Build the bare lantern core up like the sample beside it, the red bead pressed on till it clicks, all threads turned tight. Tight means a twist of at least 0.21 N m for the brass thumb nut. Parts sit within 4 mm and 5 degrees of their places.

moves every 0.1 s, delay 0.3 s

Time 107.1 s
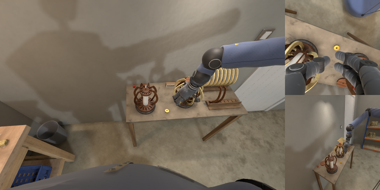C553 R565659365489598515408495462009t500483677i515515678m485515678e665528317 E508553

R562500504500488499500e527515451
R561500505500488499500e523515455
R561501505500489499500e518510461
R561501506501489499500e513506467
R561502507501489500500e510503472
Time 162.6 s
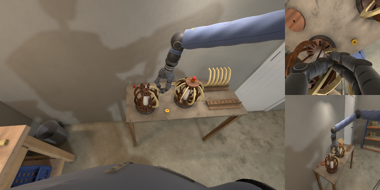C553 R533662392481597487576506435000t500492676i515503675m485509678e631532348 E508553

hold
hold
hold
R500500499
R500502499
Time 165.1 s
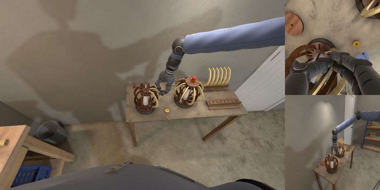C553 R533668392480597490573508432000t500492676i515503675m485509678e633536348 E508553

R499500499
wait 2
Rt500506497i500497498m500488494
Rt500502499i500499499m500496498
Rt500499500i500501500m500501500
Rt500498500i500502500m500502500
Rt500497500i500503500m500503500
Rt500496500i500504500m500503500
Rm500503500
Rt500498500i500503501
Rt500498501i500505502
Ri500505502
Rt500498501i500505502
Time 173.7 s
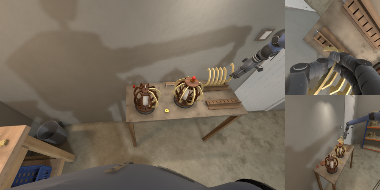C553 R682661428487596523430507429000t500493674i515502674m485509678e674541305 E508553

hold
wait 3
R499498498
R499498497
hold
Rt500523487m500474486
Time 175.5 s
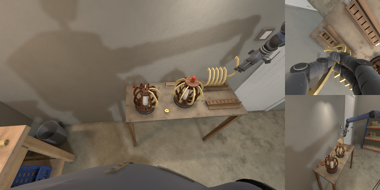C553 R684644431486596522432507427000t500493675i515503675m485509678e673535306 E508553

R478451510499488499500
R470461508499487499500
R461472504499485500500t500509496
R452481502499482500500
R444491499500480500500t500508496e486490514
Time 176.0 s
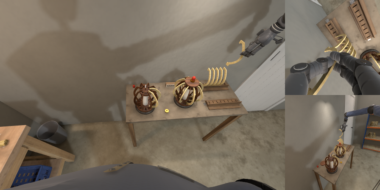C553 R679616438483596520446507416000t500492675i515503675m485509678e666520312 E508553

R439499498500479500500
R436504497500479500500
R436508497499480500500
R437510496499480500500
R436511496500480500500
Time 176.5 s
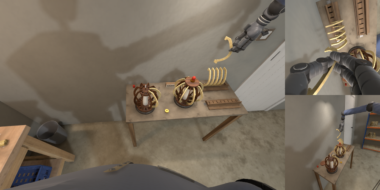C553 R652611439478597513477507403000t500492675i515503675m485509678e661512317 E508553

R437511496500480500500e482499518
R437511495500480500500
R437511494500479500500
R437513493500479501500
R438515492500479501500
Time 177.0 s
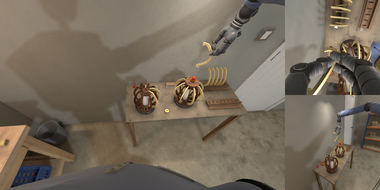C553 R620617437476597504513507401000t500492675i515503675m485509678e654511324 E508553

R439517490500478500500
R440518487500478500500e472502523
R441518486500478500500e472502522
R441520484501477500500e470504523
R442521483501476500500e469506523
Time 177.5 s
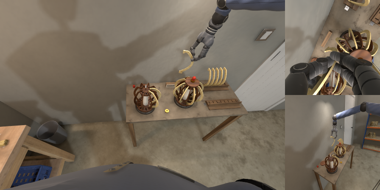C553 R588626433477597494550507414000t500492675i515503675m485509678e642510335 E508553

R443523482500476501500e467507523
R444524482500476501500
R445526481500475500500
R445527480501474500500
R446528479501473500500
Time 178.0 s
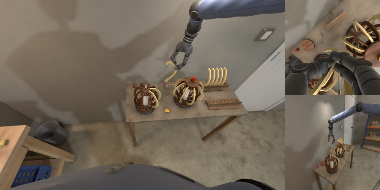C553 R559638425481597486581507442000t500492675i515503675m485509678e627511346 E508553

R449529478500473500500
R455527479500476500500
R463524482500479501500
R474519486500485501500
R484514490500491500500
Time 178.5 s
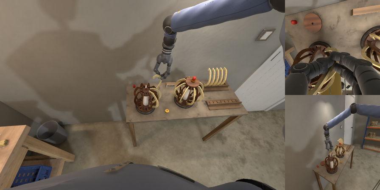C553 R532653415490597479599507486000t500492675i515503675m485509678e606514358 E508553

R493507494t500507497i500497498m500485492
hold
hold
hold
R499499500
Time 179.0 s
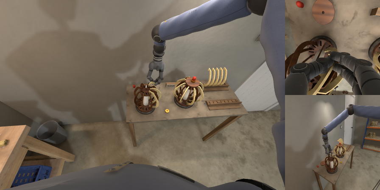C553 R523662410494597477600507506000t500492675i515503675m485509678e594518362 E508553

R499501502501501500500
R499503503
R499504502500501500500e499514503
R499504500e501517503
R499504499e502515502
R499503499e499510502
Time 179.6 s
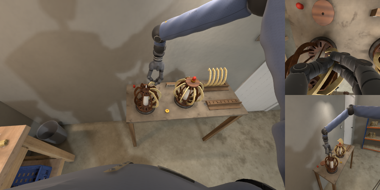C553 R523662411494597478600507504000t500492675i515503675m485509678e595519362 E508553

R499503499e500506501
R500501498501500500500e503505500
R500501497501500501500e506504499
R500502497e503505500
R500503498501500500500
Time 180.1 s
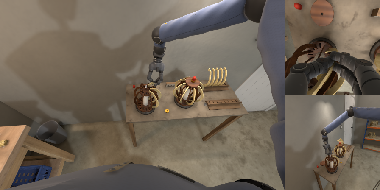C553 R523665411494597478600508504000t500492675i515503675m485509678e596523363 E508553

R499504499
R498504499
R498503499
R499502499
hold
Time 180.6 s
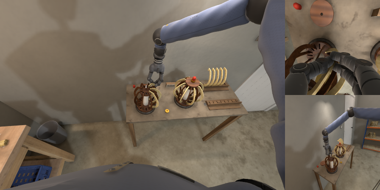C553 R523667410493598479600508504000t500492675i515503675m485509678e597525363 E508553

hold
hold
Rt500505498i500498499m500491495
Rt500501500i500499500m500498500
Rt500499500i500501500m500501500
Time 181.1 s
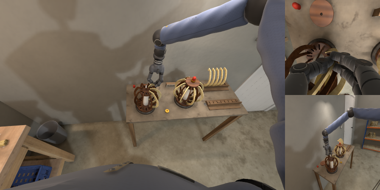C553 R523668410493598479600508504000t500492675i515503675m485509677e597525363 E508553

Rt500497500i500503500m500502500
Rt500496500i500504500m500503499
hold
Rt500498500
Ri500503500m500501500
Rt500498501i500505502m500501501
Ri500505502m500501501
R499499498t500498501i500505502
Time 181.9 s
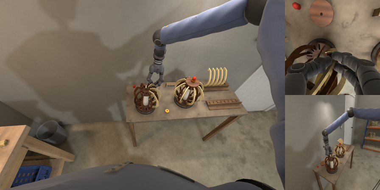C553 R523668410493598479600508504001t500487676i515507675m485513677e597525363 E508553

R500499498m500501500
R502497501i500502501
R506494506t500499500
R510490511
R514487515500501500500
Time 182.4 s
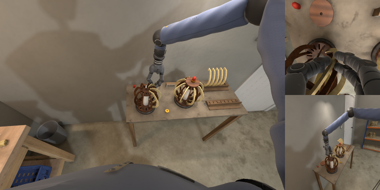C553 R523668410493598479600508504007t500485677i515513677m485514678e598525363 E508553

R519484515500504500500
R526481509500509500500
R534476504500515499500
R543471501500521499500
R549468502500525500500
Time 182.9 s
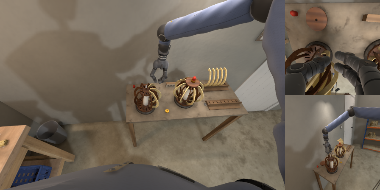C553 R531662417492597479600509500008t500484677i515514678m485515678e600523361 E508553

R552467505499526500500
R551468508499527500500
R550469510499527500500
R553471510499527500500e537497475
R554473509499528500500e535496474
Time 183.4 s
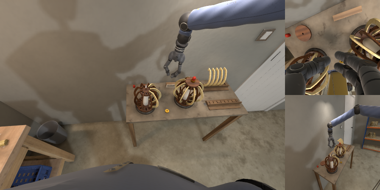C553 R555647419484597484592508461008t500484677i515514678m485515678e623518350 E508553

R556478505499529500500t500499500i500501500m500501500
R558486502499529500500
R560495499499528500500
R559504497499528500500i500501500
R558510494500528500500
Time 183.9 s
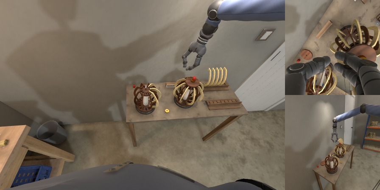C553 R584634424478597493560508420009t500484677i515515678m485515678e644515335 E508553

R557515493500527500500e531520471
R557516492500526500500t500499500i500501500m500501500e528518471
R556518492500526500500e524519474
R557519492500526500500e524520472
R557519493501525500500e521519474
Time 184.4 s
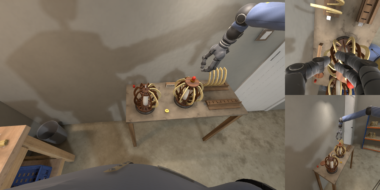C553 R614639422475597503514507401010t500483677i515516678m485516678e662523319 E508553

R556520493501525500500
R555522493500525500500
R555522494500525500500
R553523494501525499500
R549522496501523499500
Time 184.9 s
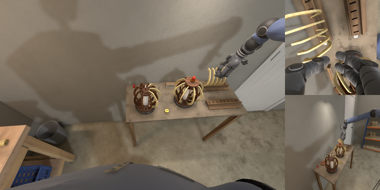C553 R645650419478597514468506405012t500482677i515516678m485516678e674532304 E508553

R540521500501519499500e503515497
R529519504501514499500
R515515507501508499500
R505511506
R500504504500501499500
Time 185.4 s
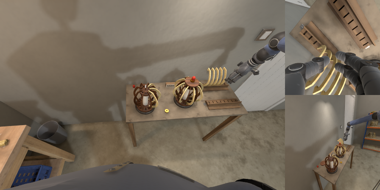C553 R670663419485597521434506425012t500482677i515516678m485516678e679542296 E508553

hold
hold
hold
R498503505501500500500
R497508511
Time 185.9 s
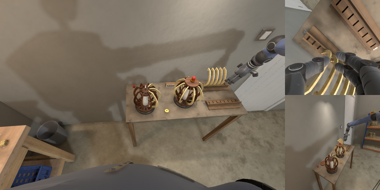C553 R673667421487597522430506429012t500482677i515516678m485516678e678544299 E508553

R497508513
R498504512501499500500
R499502509
R499501505
R500499503500500500500
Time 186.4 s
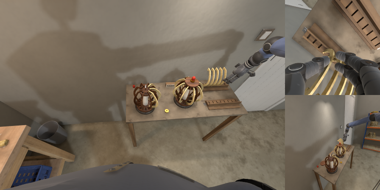C553 R673670425487597522430507428012t500482677i515516678m485516678e676546302 E508553

R501499501
hold
hold
Rt500504500i500496500m500496500
Rt500505500i500495500m500495500
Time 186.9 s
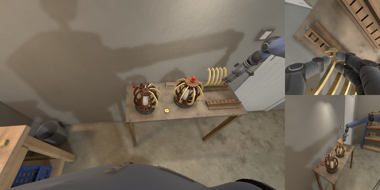C553 R673672428486596522431507428012t500482677i515516678m485516678e674547306 E508553

Rt500505500i500495500m500495500
Rt500505500i500495500m500495500
Rt500505500i500495500m500495500
R499495499t500505498i500496498m500496498
R499492499t500515492i500488494m500487494
R499488499t500525485i500481490m500479489
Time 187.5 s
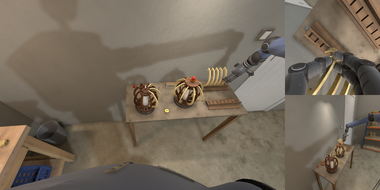C553 R673672428486596523431507428001t500488677i515511678m485511678e674548306 E508553

R499485498t500526484i500481490m500477488
R499481498m500476487
R499479498t500524486
R499480499
R499484499m500476488
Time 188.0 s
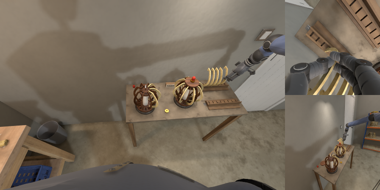C553 R674668428486596523431507428000t500493674i515502675m485510678e674546305 E508553

R499488499
R499491499
hold
hold
hold
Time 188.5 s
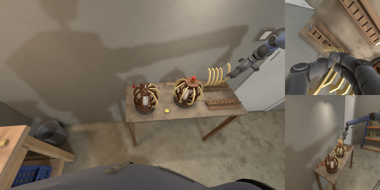C553 R674660428486596523431507428000t500494674i515502675m485509677e675542303 E508553

R501490496500499500500t500519490i500488494m500480490e499496502
R503480492500498500500t500516492i500490496m500482492e502490497
R506467486500495500500t500514493i500492496m500484492
R508458480500492500500t500513494i500493497m500485493
R507449476500488500500t500512495i500494497
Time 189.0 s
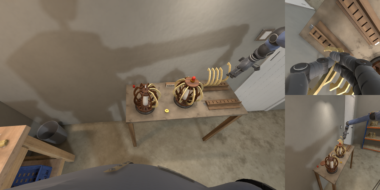C553 R674658427486596522431507428000t500493674i515502675m485509677e676541302 E508553

R503444476499485500500t500511495i500495497
R493446480499482500500m500486494
R483451485498480500500t500510495i500495498e495475501
R469457490498476500500e489474512
R458461496498473499500i500495498
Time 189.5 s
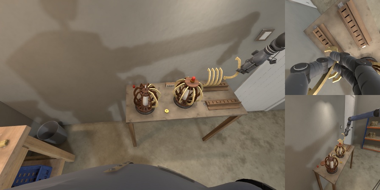C553 R677637418483596521444508417000t500493675i515503675m485510678e680531292 E508553

R448467500498471499500
R440473503498470499500t500510496
R436479506498469499500t500509496e473479536
R434484508499470499500e470480539
R434487508499471499500e468483540
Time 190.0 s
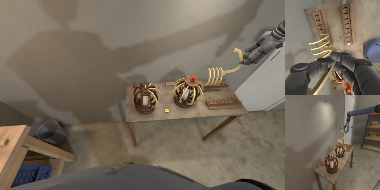C553 R661615413477597511484507402000t500493675i515503675m485510678e677517295 E508553

R433489507499471500500e466485540
R433491507499471500500e464485539
R434492506500471499500e458475537
R433493505500471499500e455473536
R433493504500470499500e455479534
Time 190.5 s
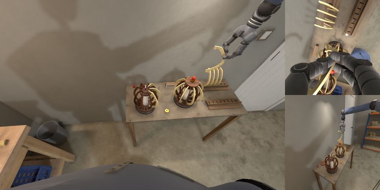C553 R629608417477597497537506407000t500492675i515503675m485510678e663506311 E508553

R433495502500470499500e456486533
R434496501500471499500e455488531
R434496501501471500500e454488530
R433498499501470500500e452489528
R432499498501470500500e449489527
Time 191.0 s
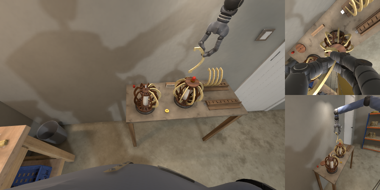C553 R595605420484598486579504439000t500492675i515503675m485510678e642494328 E508553

R432499498501471500500
R433499498501471500500
R434501497501470500500
R434501497501470500500
R433501496501470500500
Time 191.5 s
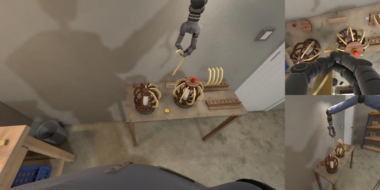C553 R561605420494598482599504489000t500492675i515503675m485510678e617486342 E508553

R433502496501471500500
R434503496501471500500
R439504496500473501500e446504512
R446507496500476501500e453507510
R460511497500482501500
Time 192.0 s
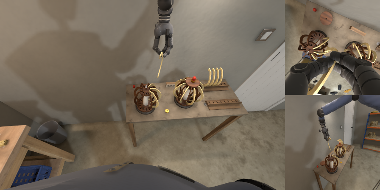C553 R528607419505598483591503542000t500492675i515503675m485510678e587481351 E508553

R474515498501489500500
R487525498501495500500
R495536498
R499548499
R499557499500500501500
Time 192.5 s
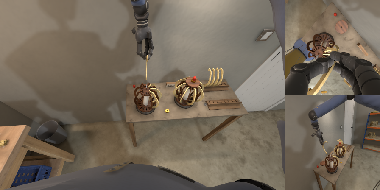C553 R504612418511598486569503572000t500492675i515503675m485510678e566483355 E508553

R498562498499500500500
R499562497498500500500
R498556496498500500500
R499549495497500500500
R499535495497500500500
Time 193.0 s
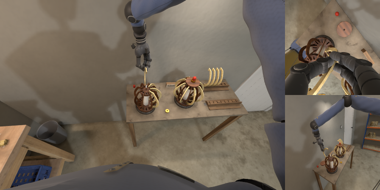C553 R503638418511598485568504573000t500492675i515503675m485510678e563499362 E508553

R499523496
R499510498500500500500
hold
Rt500508497m500485493
hold
